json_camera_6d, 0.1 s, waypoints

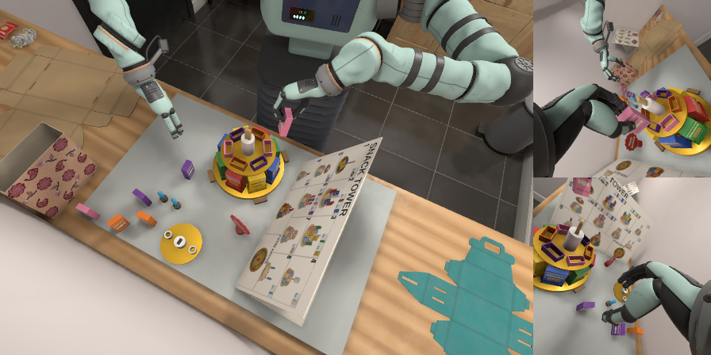R -230 -131 704, -4 43 90, 54 77 -34, 54, tips 12 6 105, 20 72 105, 5 72 105. L 48 -142 679, -22 56 80, 97 4 23, 11, tips 13 -26 104, 20 -50 105, 5 -50 105. Base. Camera 825, 4 -43 -90
{"right": {"position": [-0.230, -0.131, 0.704], "rotation": [0.838, -0.477, 0.267, 0.545, 0.766, -0.341], "gripper": 0.054, "thumb": [0.012, 0.006, 0.105], "index": [0.020, 0.072, 0.105], "middle": [0.005, 0.072, 0.105]}, "left": {"position": [0.048, -0.142, 0.679], "rotation": [-0.094, -0.828, 0.552, 0.972, 0.045, 0.231], "gripper": 0.011, "thumb": [0.013, -0.026, 0.104], "index": [0.020, -0.050, 0.105], "middle": [0.005, -0.050, 0.105]}, "base": [0.000, 0.000, 0.000]}

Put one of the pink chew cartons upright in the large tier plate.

{"right": {"position": [-0.229, -0.131, 0.704], "rotation": [0.842, -0.473, 0.260, 0.539, 0.769, -0.344], "gripper": 0.054, "thumb": [0.013, 0.005, 0.105], "index": [0.020, 0.072, 0.105], "middle": [0.005, 0.073, 0.105]}, "left": {"position": [0.015, -0.127, 0.736], "rotation": [-0.102, -0.832, 0.545, 0.970, 0.039, 0.240], "gripper": 0.000, "thumb": [0.015, -0.038, 0.100], "index": [0.019, -0.044, 0.103], "middle": [0.005, -0.045, 0.102]}, "base": [0.000, 0.000, 0.000]}
